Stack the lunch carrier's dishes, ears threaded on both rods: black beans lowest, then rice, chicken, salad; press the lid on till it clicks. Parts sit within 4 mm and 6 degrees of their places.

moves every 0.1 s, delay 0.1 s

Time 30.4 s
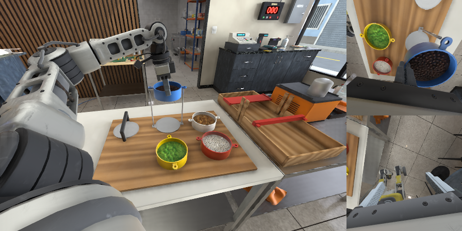C535 R593525233500600500572500431110e587483162 L494562376517599501492500600004e428524334 E544535

L500499501501497500500
L500499500
hold
hold
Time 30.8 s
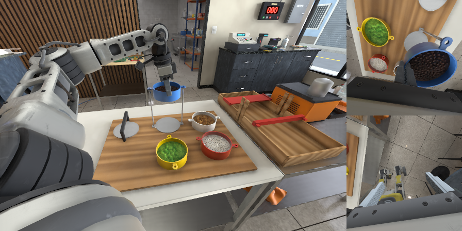C535 R593525233500600500572500431110e587483162 L495562377517599504481499598004e428524334 E544535

L500500500
L500501500501500499500
L500504500
L499506500
L500509500
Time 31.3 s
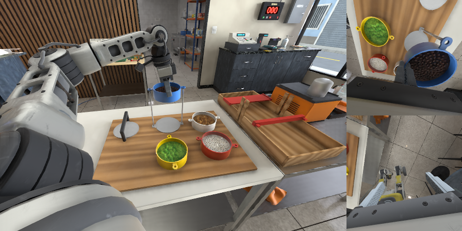C535 R593525233500600500572500431110e587483162 L495564377518598504481499598004e427525334 E544535

L500513500
L500521500
L499529500
L499538499501500500500
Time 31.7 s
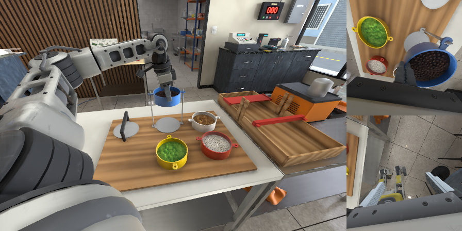C535 R593525233500600500572500431110e586483163 L495570377518598504481499598004e427526334 E544535

L500544500
L500547500
L500547500
L500539500
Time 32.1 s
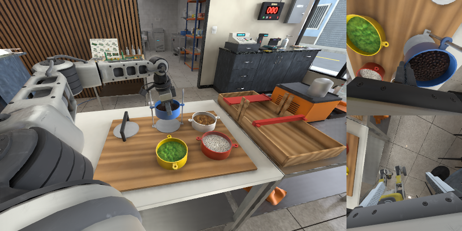C535 R593525233500600500572500431110e587483162 L495587377518598504481499598004e426531334 E544535

L500529500
L500519500
L499512500
L499507500e502499500
